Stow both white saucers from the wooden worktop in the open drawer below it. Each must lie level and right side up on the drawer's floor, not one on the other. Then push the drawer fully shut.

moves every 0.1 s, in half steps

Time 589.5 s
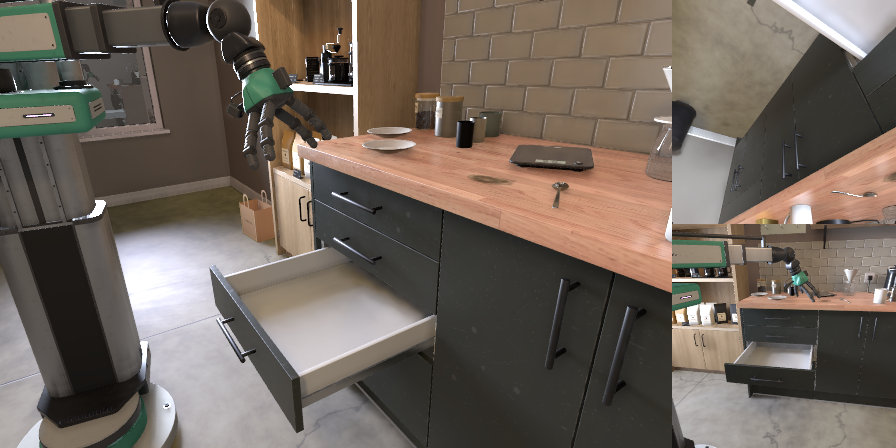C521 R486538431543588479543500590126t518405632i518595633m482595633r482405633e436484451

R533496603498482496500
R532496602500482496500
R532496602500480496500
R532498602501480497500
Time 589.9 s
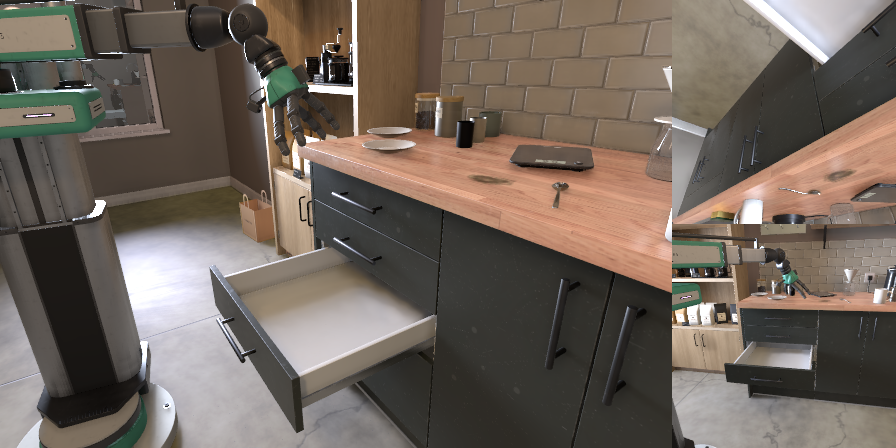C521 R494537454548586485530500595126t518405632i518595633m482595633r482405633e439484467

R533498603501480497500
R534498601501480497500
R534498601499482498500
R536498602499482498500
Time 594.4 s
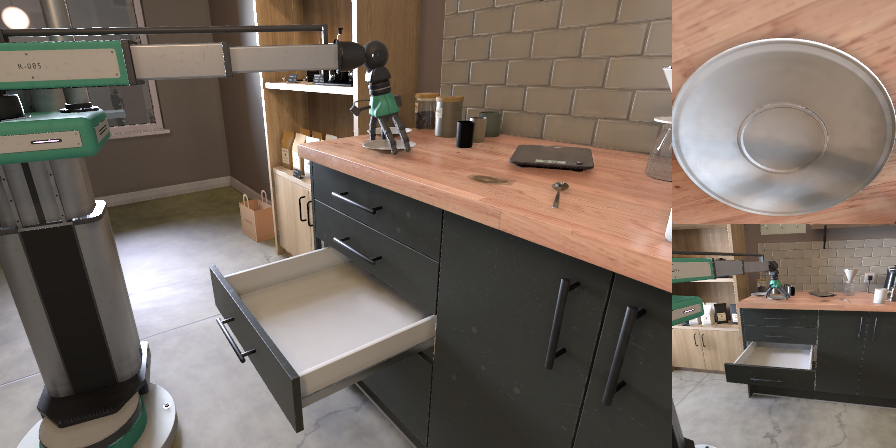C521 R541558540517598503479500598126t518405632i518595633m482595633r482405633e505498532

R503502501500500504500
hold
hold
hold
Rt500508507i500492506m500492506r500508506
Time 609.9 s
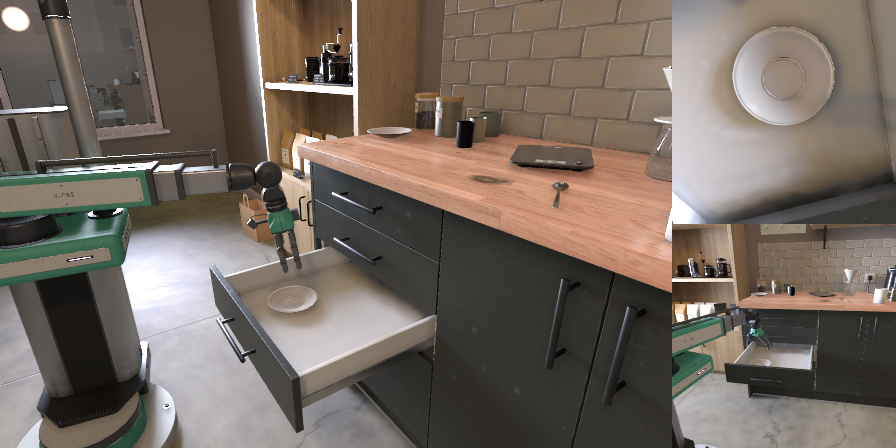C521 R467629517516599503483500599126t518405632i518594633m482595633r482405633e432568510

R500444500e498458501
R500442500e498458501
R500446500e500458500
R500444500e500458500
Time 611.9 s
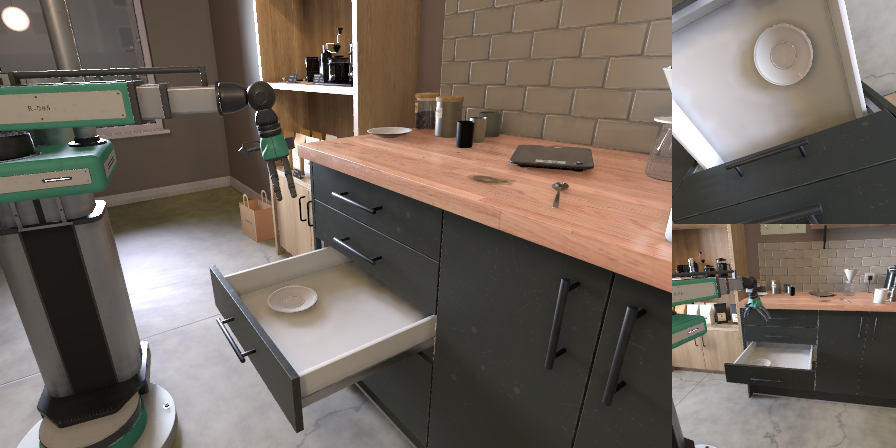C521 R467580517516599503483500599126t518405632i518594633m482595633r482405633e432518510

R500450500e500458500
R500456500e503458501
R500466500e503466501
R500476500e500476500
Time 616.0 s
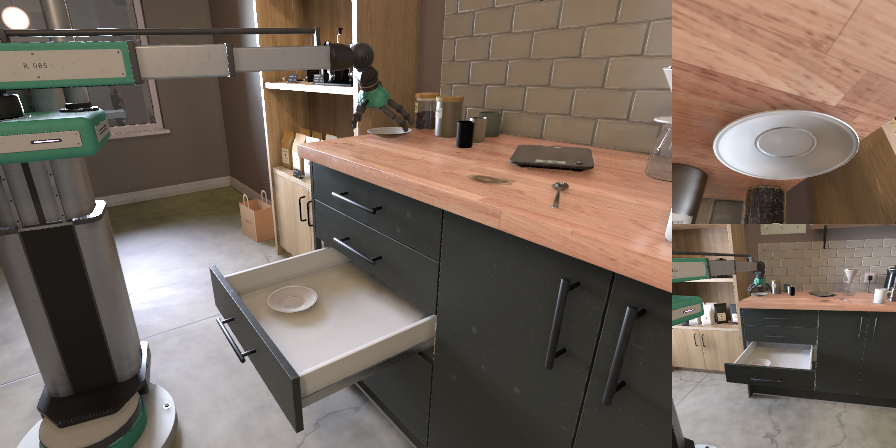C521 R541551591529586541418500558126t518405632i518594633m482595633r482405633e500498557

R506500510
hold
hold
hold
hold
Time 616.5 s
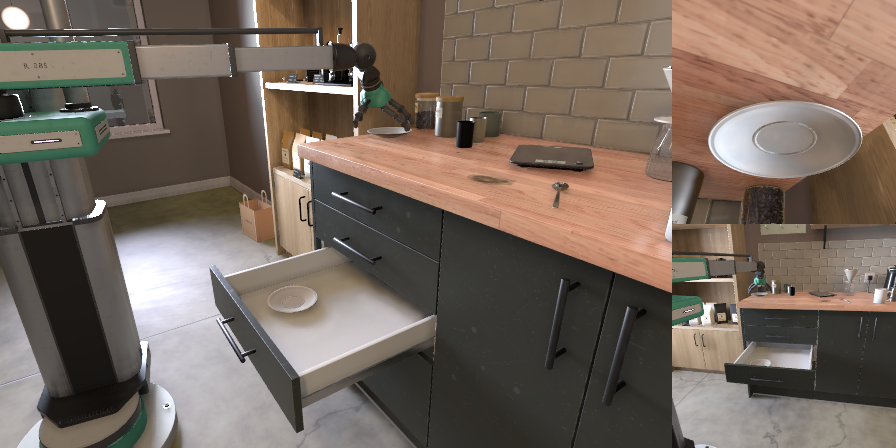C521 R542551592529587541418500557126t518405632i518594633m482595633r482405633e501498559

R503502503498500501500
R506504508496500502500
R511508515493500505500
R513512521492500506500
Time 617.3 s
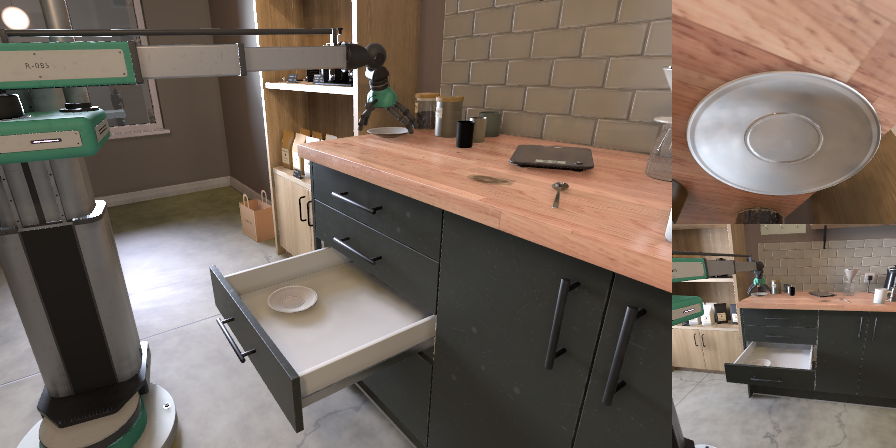C521 R546555599521593530418500557126t518405632i518594633m482595633r482405633e512498573

R511514517479500513500
R508510514481500512500
R506508508485500511500
R504506505490500506500
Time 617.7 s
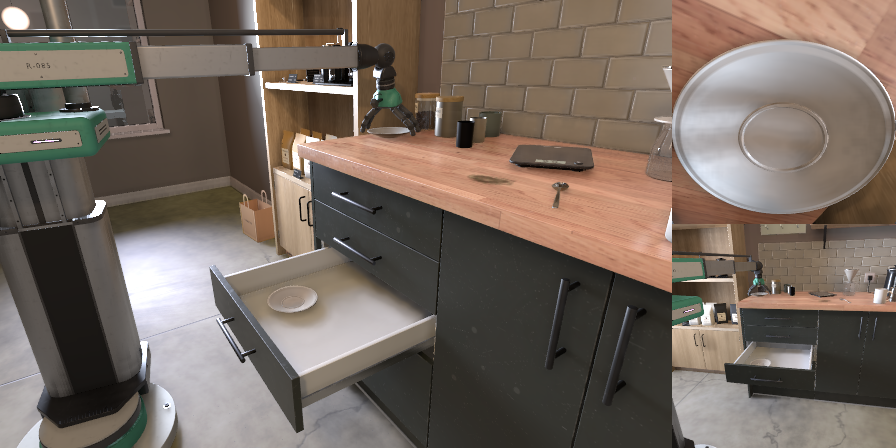C521 R548558602510598515418500557126t518405632i518594633m482595633r482405633e519498583

R501502502493500505500
R501500502495500504500
hold
hold
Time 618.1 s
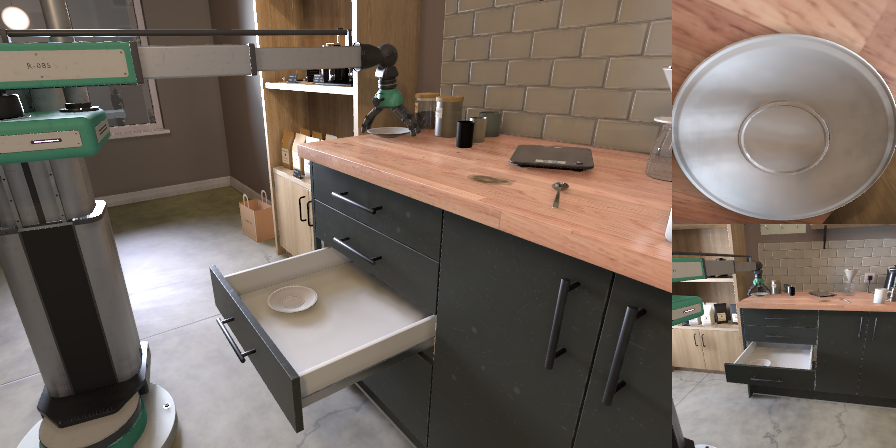C521 R549558602508599511418500557126t518405632i518594633m482595633r482405633e521497585

hold
R500502500t500508507i500491506m500491506r500509506
Rt500512509i500488508m500488508r500512508
R500500500t500512509i500488508m500489508r500511508
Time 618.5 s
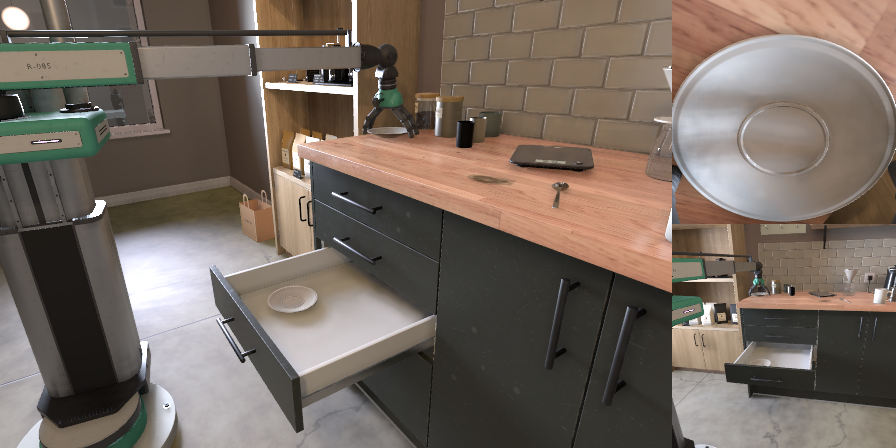C521 R549559602508599511418500557126t518414639i518586639m482587639r482413639e521498585

Rt500512508i500488508m500487508r500512508
Rt500510506i500489507m500488507r500513507
Rt500498498i500501499m500487505r500502501
Rt500504501i500492503m500494502r500507503
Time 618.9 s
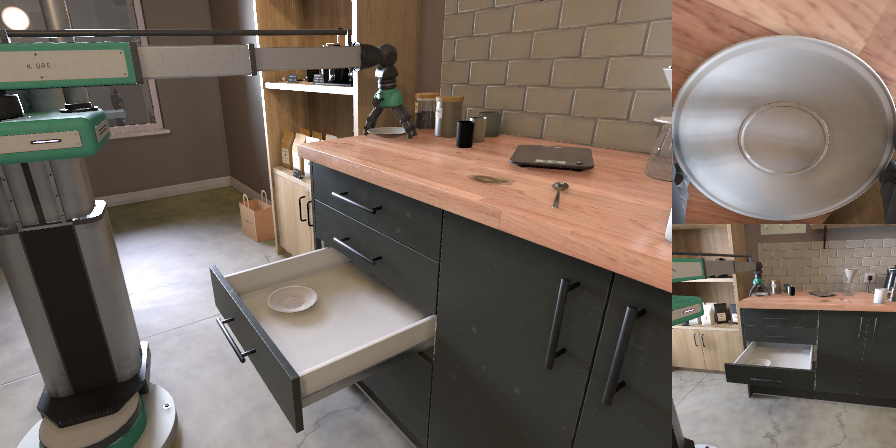C521 R549559602508599511418500557126t518416641i518584641m482579644r482417642e521498585

Rt500511504i500482507m500486505r500517507
Rt500519507i500473509m500478507r500530509
Ri500473509m500475508r500530509
Rt500517506
Ri500473508
hold
Rm500475507
hold
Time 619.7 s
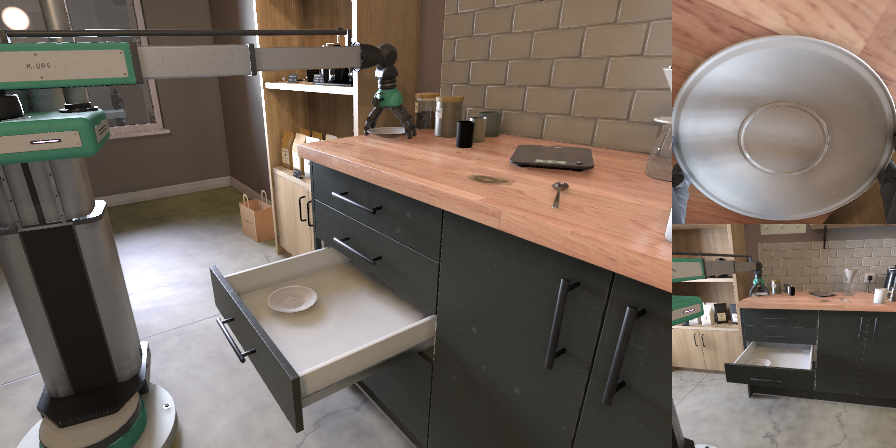C521 R549558602508599511418500557126t518420642i518581642m482578644r482420643e521498585

R501496502
R501484502e500482500
R500470500e500468500
R497462499e499464498
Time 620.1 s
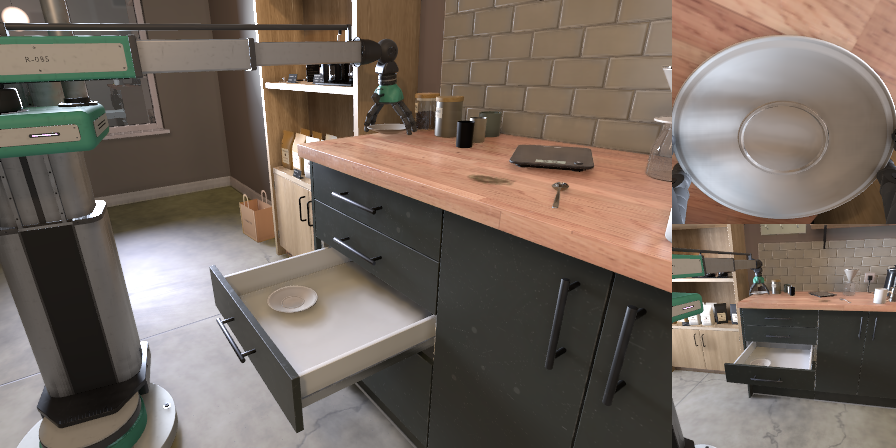C521 R549555602508599511418500557126t519420643i518580642m482578644r482420643e521494585

R500470500e499472498
hold
hold
hold
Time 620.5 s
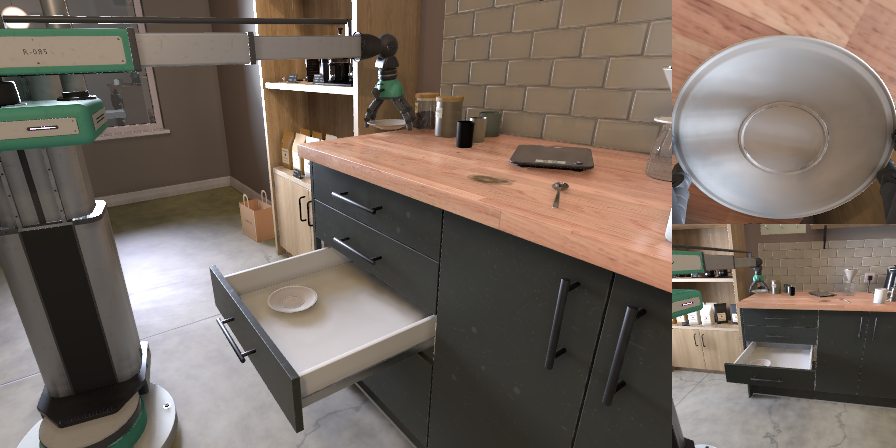C521 R549551602508599511418500557126t519420643i518580642m482578644r482420643e521490585

hold
R495500489500502500500
R490500476500506500500
R482498458500510500500
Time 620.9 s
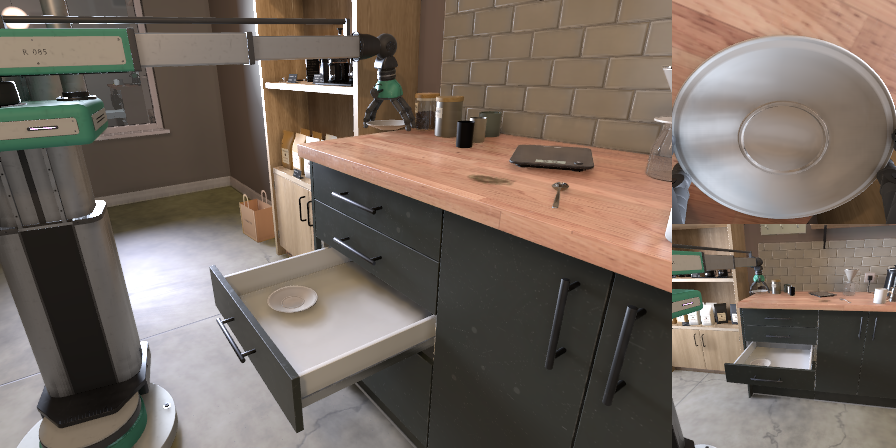C521 R547551599508599511420500560126t519420643i518580642m482578644r482420643e520491583

R474500439500514500500
R466500419500518500500
R461500406500520500500
R458498400500522500500
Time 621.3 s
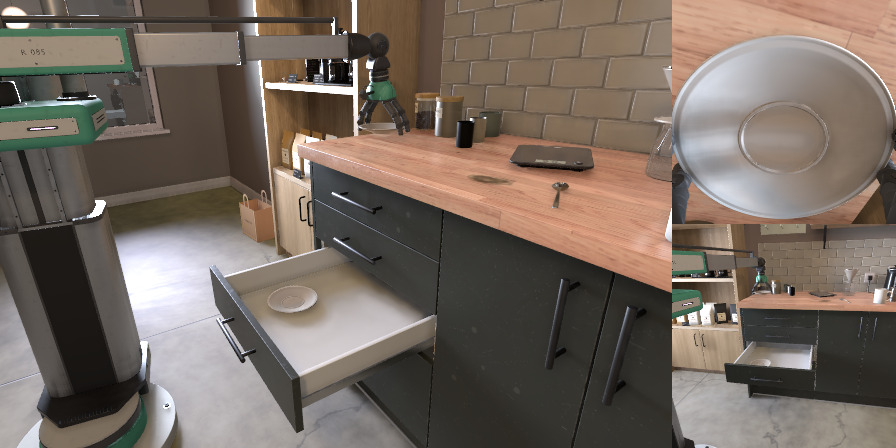C521 R539552580510599510429500571126t519420643i518580642m482578644r482420643e511491568

R457498399500524500500
R457500399498524501500
R458500400498522501500t499517506i500474508m500477507
R458500400500522500500
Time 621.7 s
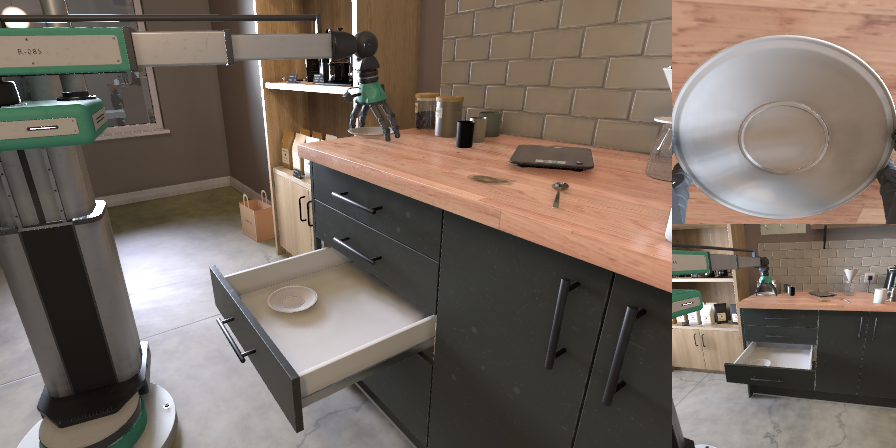C521 R530551558511599508443500582126t518420643i518580642m482578644r482420643e501490548

R458500400500524500500
R459500398498524501500
R458500400498522501500
R458500400500522500500
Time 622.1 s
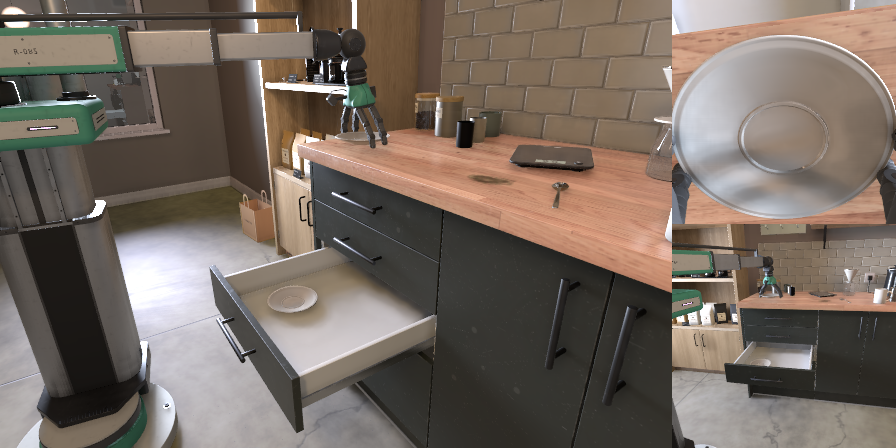C521 R521551536512599506458500591126t518420643i518580642m482578644r482420643e490490529

R458500400500524500500
R458500400500524500500
R458500400500522500500
R458500400498522501500
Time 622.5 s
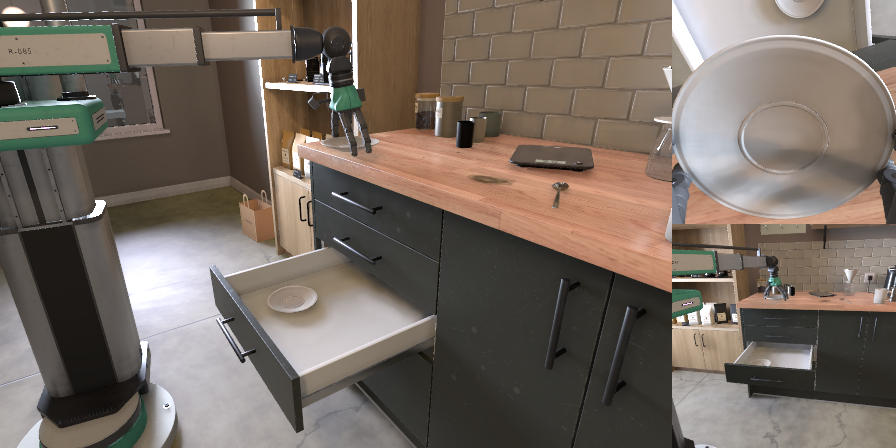C521 R511551513513599504475500597126t518420643i518580642m482578644r482420643e480490510

R460500400498524501500
R460500400500524500500
R457500399500522500500
R458500400498522501500
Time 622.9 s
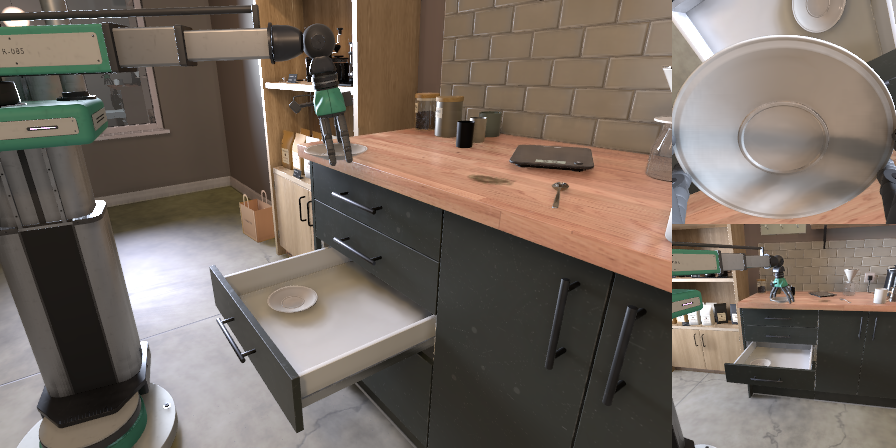C521 R502551491514599501493500600126t518420643i518580642m482578644r482420643e470490492

R460500404498522501500
R464500415500520500500
R471500432500516500500
R481500454498510501500
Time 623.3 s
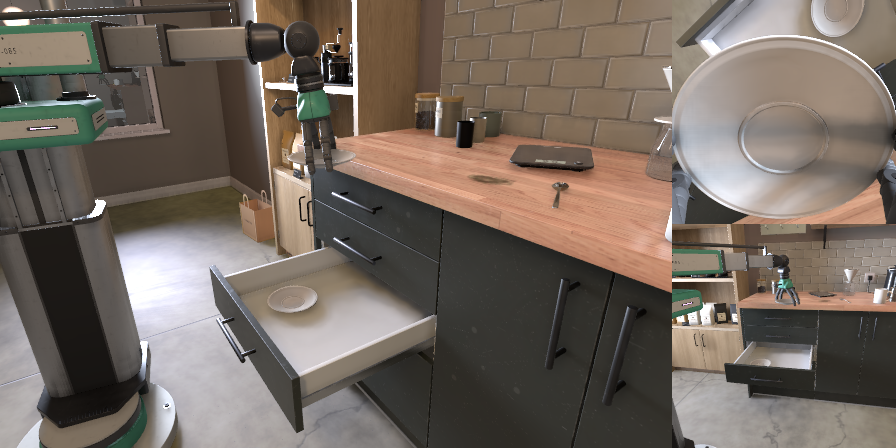C521 R495551473514599500507500600126t518420643i518580642m482578644r482420643e462490477

R488500472498506501500
R495500487
R498500496500502500500
hold
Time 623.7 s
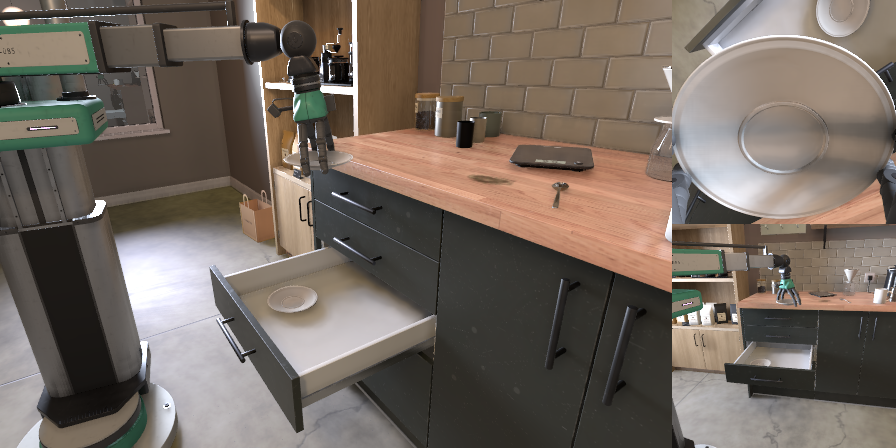C521 R494551471514599499509500600126t518420643i518580642m482578644r482420643e461490474

hold
R500500500
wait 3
R500502500
R500506500
R500512500e500514500
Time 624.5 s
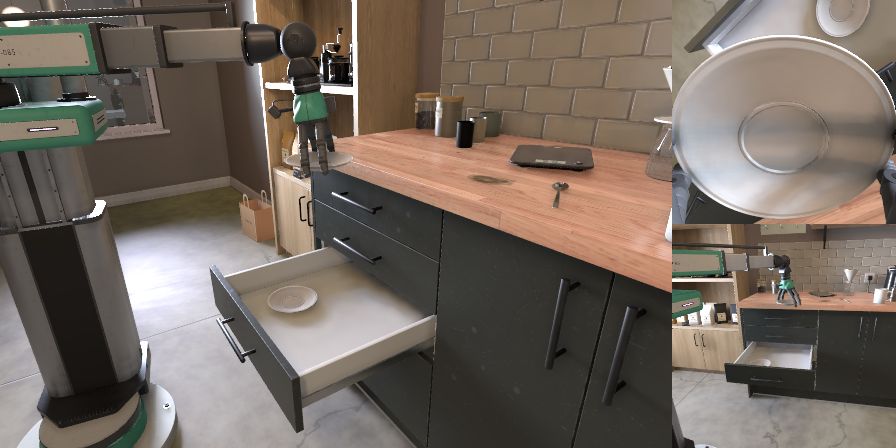C521 R494552471514599499509500600126t518420643i518580642m482578644r482420643e461491474

R500520500e500520500
R500526500e500528500
R500532500e500532500
R500538500e500538500
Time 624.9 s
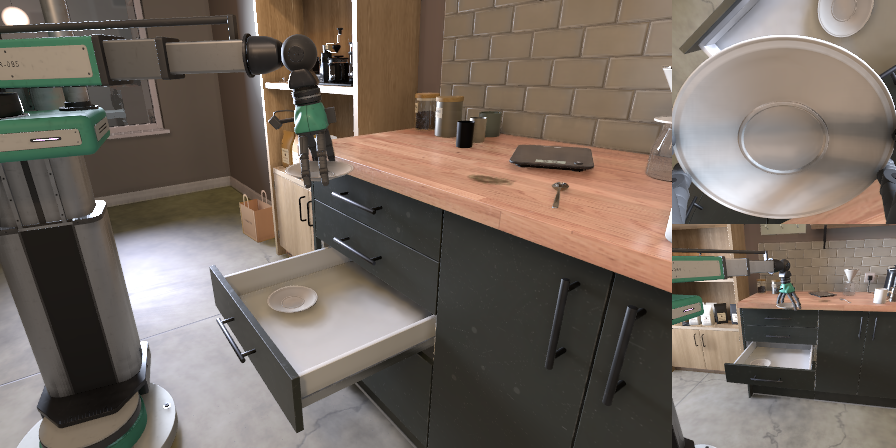C521 R494559471514599499509500600126t518420643i518580642m482578644r482420643e461497474

R500544500e500542500
R500548500t500518506m500478507r500527508e502544499
R500554500e502544499
R500556500e502542499
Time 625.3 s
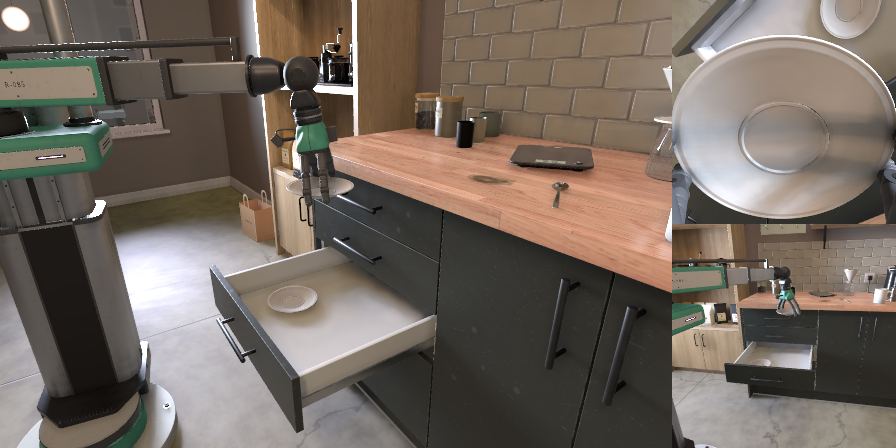C521 R494569471513599499509500600126t519421643i518580642m482579644r482420643e461506474

R500554500e502542499
R500556500e500542500
R500554500e500542500
R500556500e500542500
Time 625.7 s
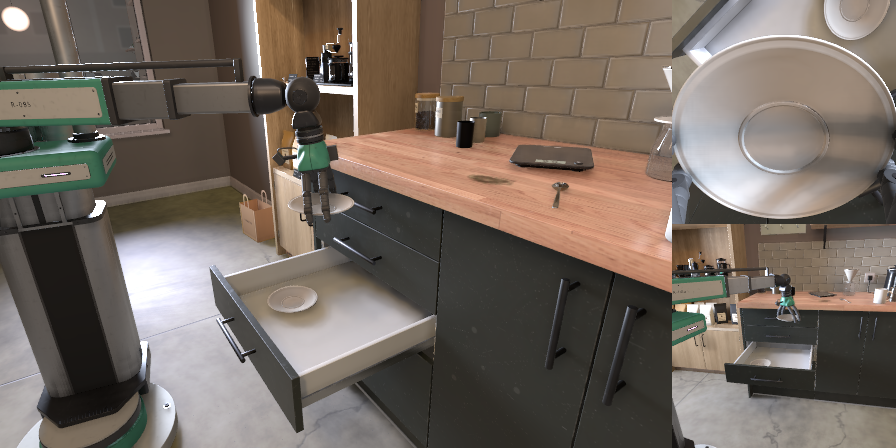C521 R494579471513599499509500600126t519421643i518580642m482579643r482420643e461516474

R498554501e500542500
R498554501e500542500
R500554500e500542500
R500554500e502542499
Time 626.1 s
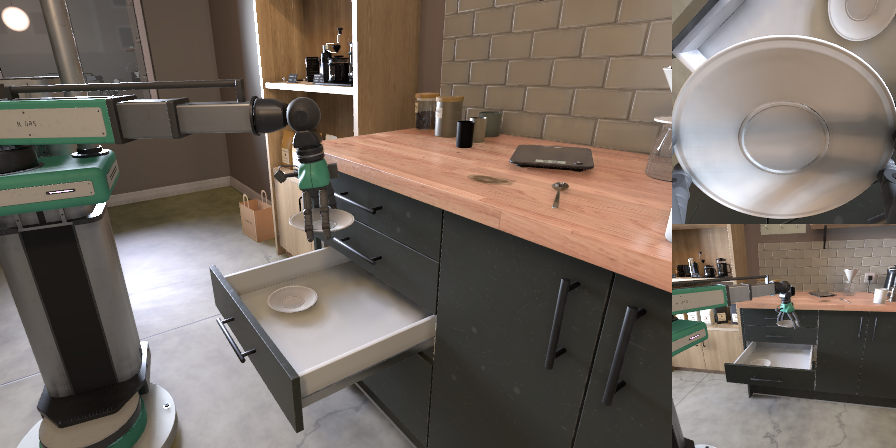C521 R494589471513599499509500600126t519421643i518580642m482579643r482420643e461526474

R500556500e502542499
R500556500e502542499
R500554500e500542500
R500554500e500542500
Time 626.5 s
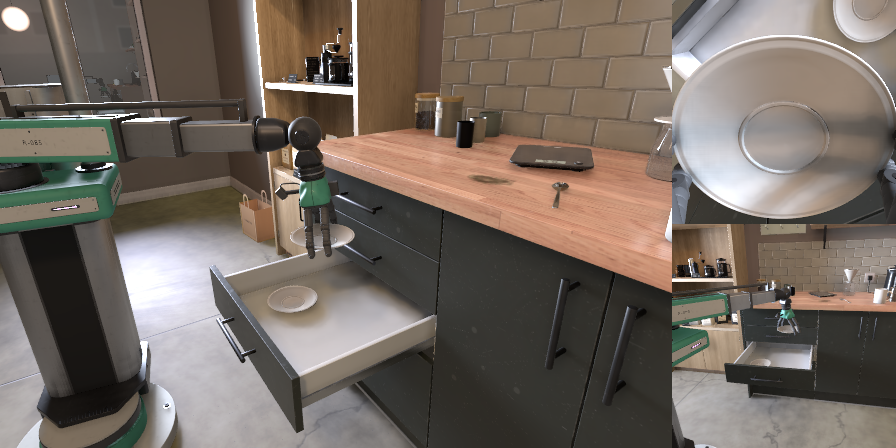C521 R494599471513599499509500600126t519421643i518580642m482579643r482420643e461536474

R500554500e500542500
R500556500e502542499
R500556500e500542500
R500554500e500542500
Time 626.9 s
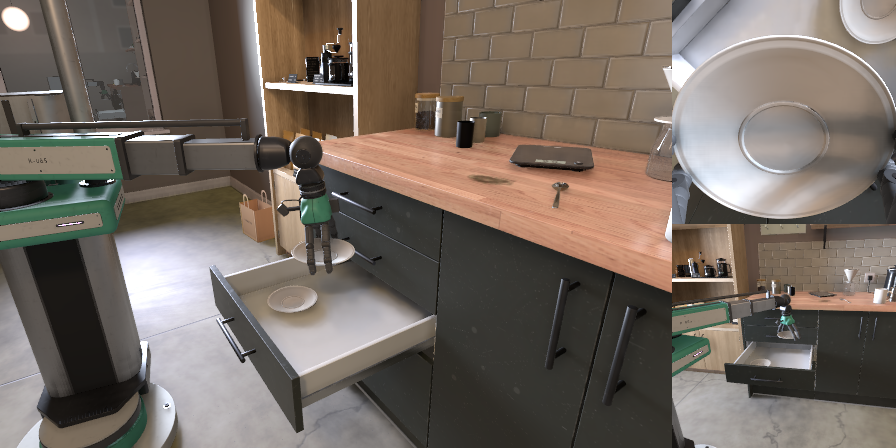C521 R494609471513599499509500600126t519421643i518580642m482579643r482420643e461546474

R500554500e500542500
R500554500e500542500
R500556500e500542500
R500556500e500542500
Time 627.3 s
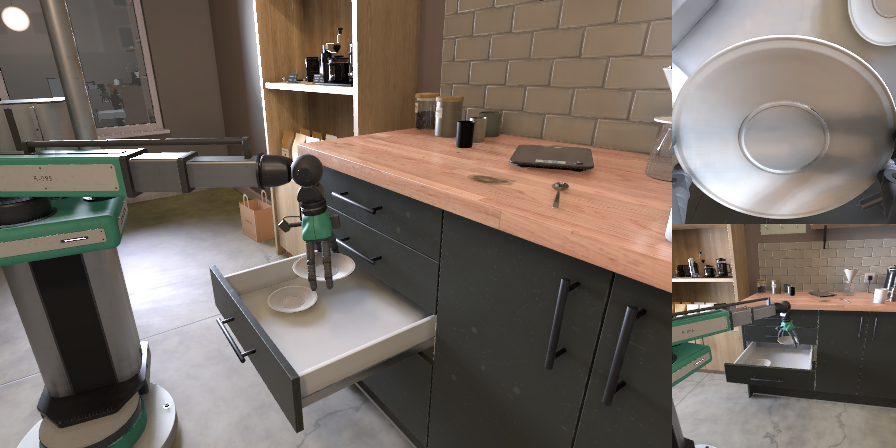C521 R494619471513599499509500600126t519421643i518580642m482579643r482420643e461556474

R500554500e500542500
R498556501e500542500
R497556499e500542500
R500556500e500542500
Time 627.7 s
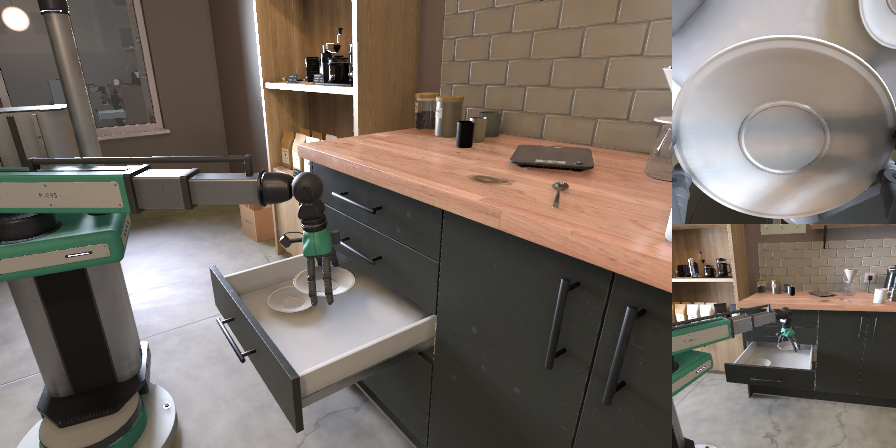C521 R494629471513599499509500600126t519421643i518580642m482579643r482420643e461566474

R500554500t499518506i501473508m501478507r501526508e502542499
R500554500e500542500
R500554500e500542500
R500556500e502542499
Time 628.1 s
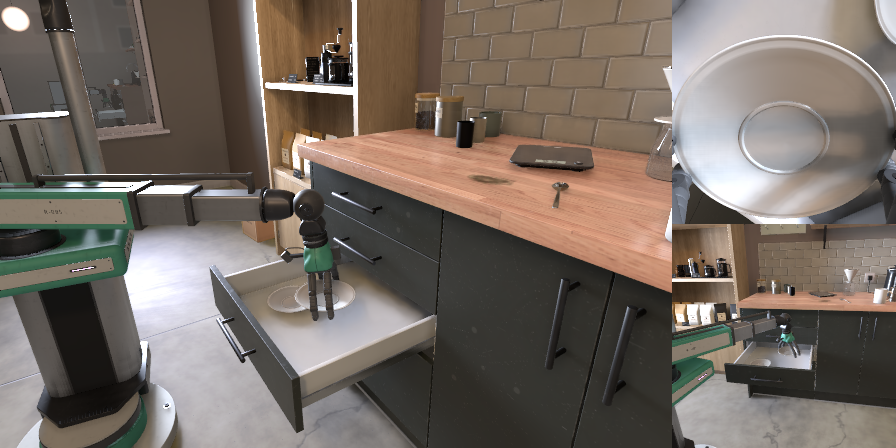C521 R494639471513599499509500600126t518421643i518580642m482579643r482420643e461576474

R500554500e500542500
R500552500e500542500
R500544500e498542501
R500536500e498538501
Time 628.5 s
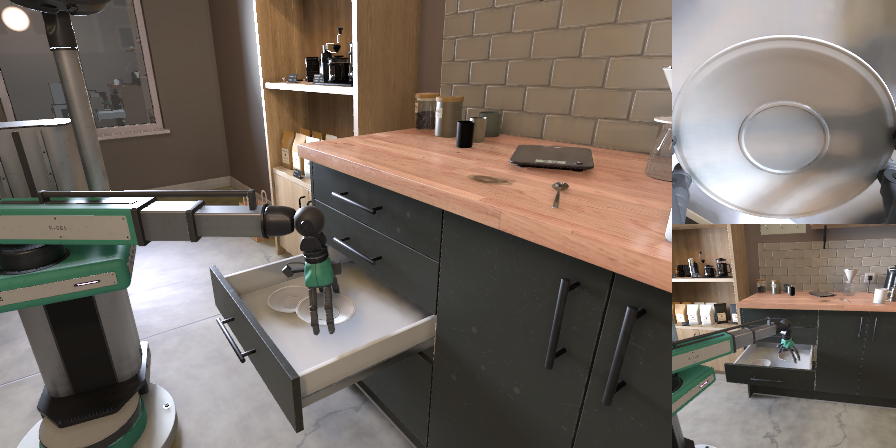C521 R494647471513599499509500600126t518421643i518580642m482579643r482420643e461586474

R500524500e498526501
R500514500e500516500
R500508500t499518506i501473509m501478507r501526508e500510500
Ri501473509m501478507r501526508e500504500
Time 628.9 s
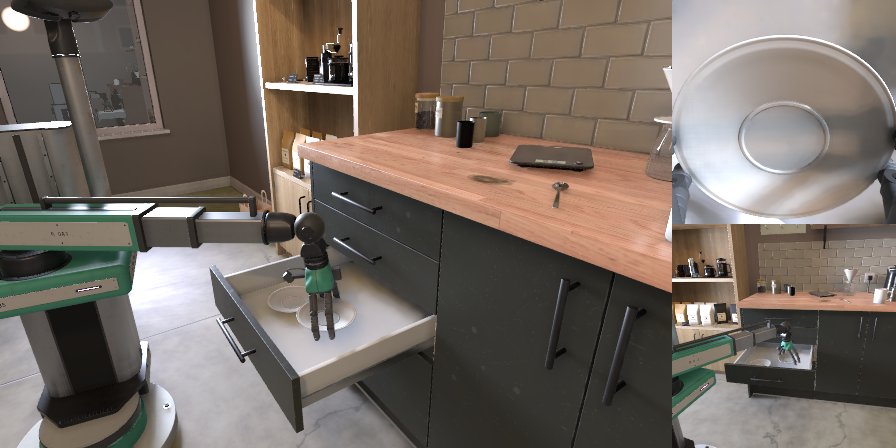C521 R494651471514599499509500600126t518421643i518581642m482579643r482420643e461590474

Ri501473509m501478507r501526508
Ri501473509m501478507r501526508
Ri501473509m501478507r501526508
Ri501473509m501478507r501525508
R500502500i501473509m501478507r501525508
R500514500i501473508m501478506r501525507e500514500
R500530500i501473508m501478506r501525507e500530500
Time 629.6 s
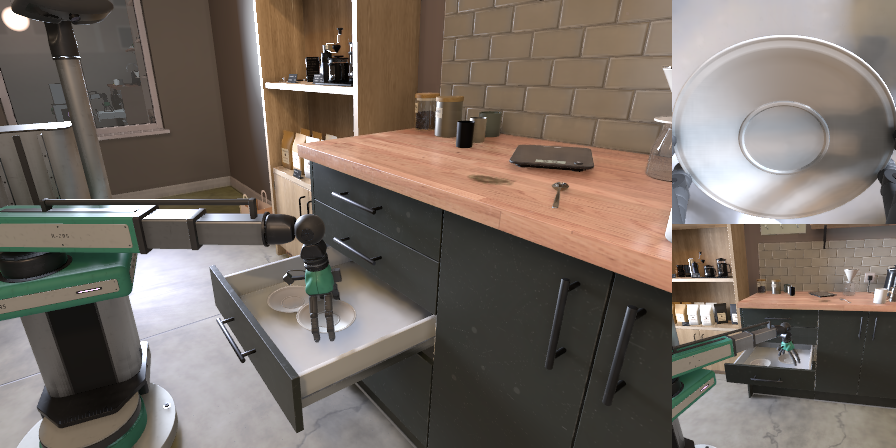C521 R494653471514599499509500600126t518421643i518581642m482579643r482421643e461592474

R500544500i501473509m501478507r501525508e500540500
R500552500i501473509m501478507r501525508e502544499
R500552500e502544499
R500546500e500542500
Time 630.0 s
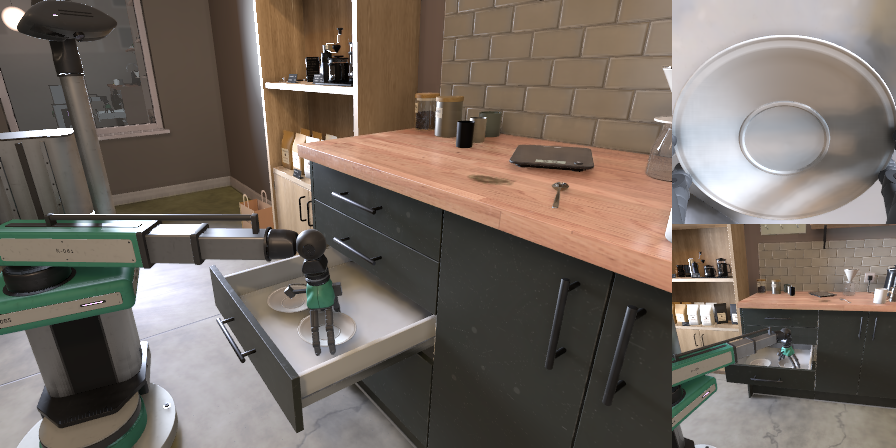C521 R494663471513599499509500600126t518421643i518581642m482579643r482421643e461601474

R498534501e496536502
hold
Ri501472509m501478507r501525508
Ri501472509m501478507r501524508
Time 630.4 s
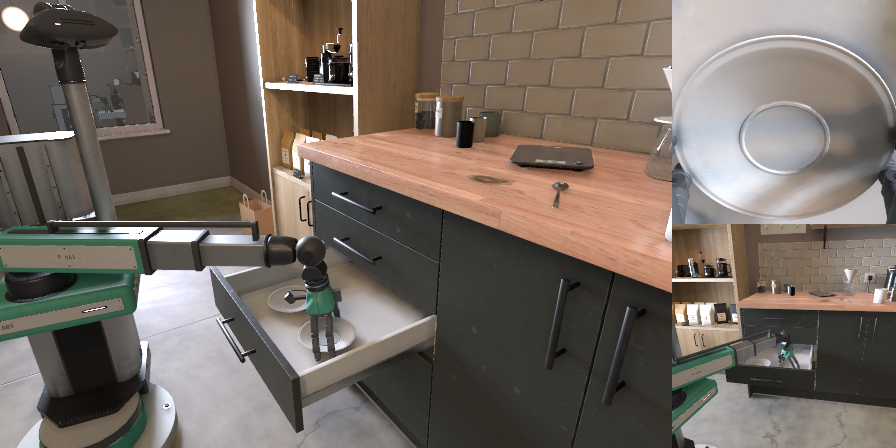C521 R494667471514599499509500600126t518421643i518581642m482579643r482421643e461606474

hold
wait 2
R500502500
R500504500
R500506500
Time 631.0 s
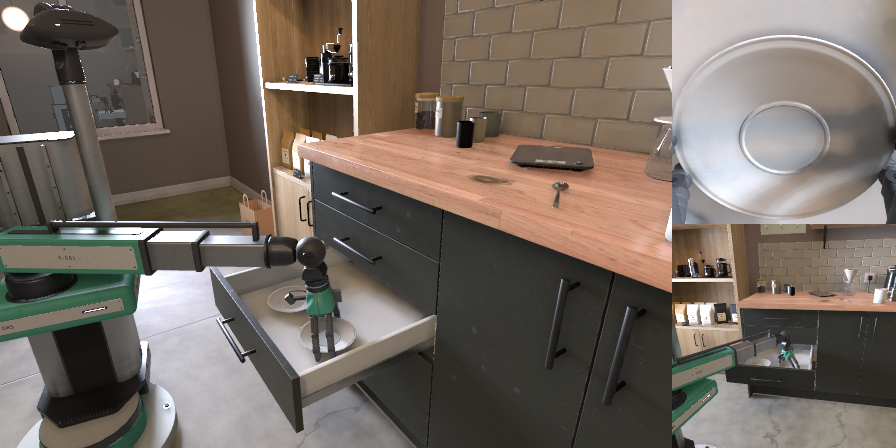C521 R494667471514599499509500600126t518421643i518581642m482579643r482420643e461606474

R500506500
R500506500i501472509m501477507r501524507
R500498500
hold
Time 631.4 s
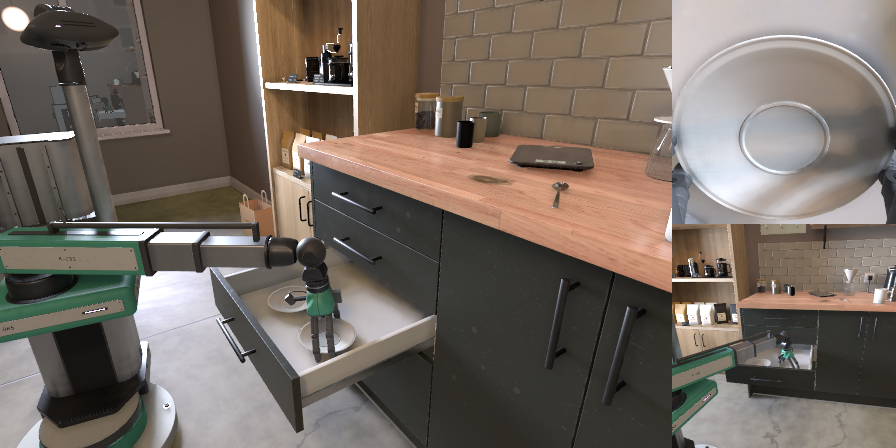C521 R494667471513599498509500600126t518421643i518581642m482579643r482421643e461607474

hold
hold
hold
R500502500t500515505i501476508m501481506r501520506
Rt500506502i500490504m500492503r500508503
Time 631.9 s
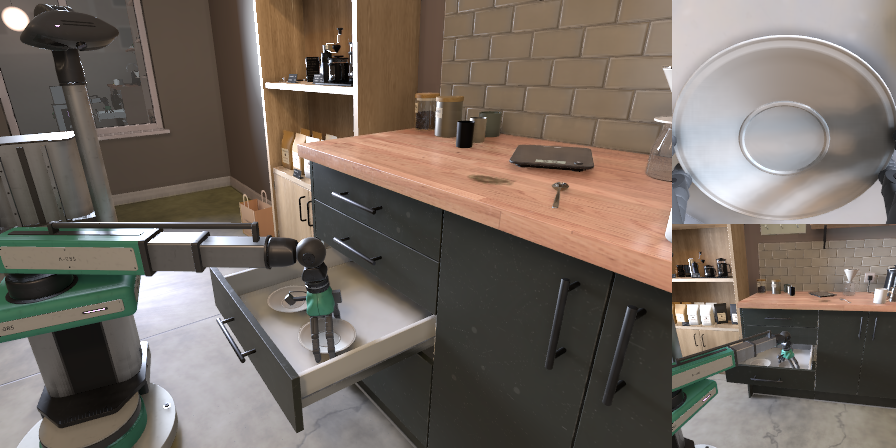C521 R494668471514599499509500600126t518421643i518581642m482579643r482420643e461607474

Rt500499500i500501500m500501500r500499500
Rt500498499i500502499m500502499r500498499
Rt500497498i500502498m500503498r500498498
Rt500497497i500503497m500503497r500497497
Rt500489491i500511492m500512492r500489492
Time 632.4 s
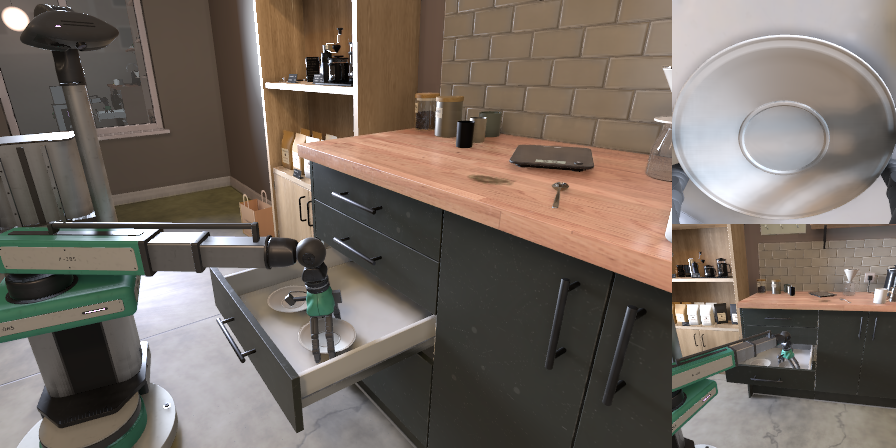C521 R494668471514599499509500600126t518416640i518585639m482583640r482417640e461607474

Rt500488492i500511493m500512493r500488493
Rm500510494r500490494
hold
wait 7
R500498500
